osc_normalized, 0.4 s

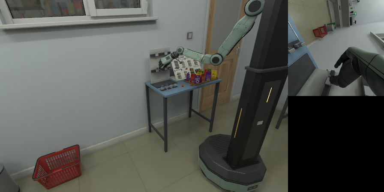R 600 499 225, 70 16 -70, -22 98 1, 19, tips 20 30 149, 20 83 151, 8 52 89, -14 48 80. Base. Camera -875 985 622, 89 -16 -43, -21 -98 -8

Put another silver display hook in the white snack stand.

[-0.508, -0.122, -0.325, 0.001, 0.004, 0.005, 0.68, 0.000, 0.000, 0.000, 0.000, 0.000, 0.000, 0.000, 0.000, 0.000, 0.000, 0.000, 0.000, 0.000, 0.000, 0.000]
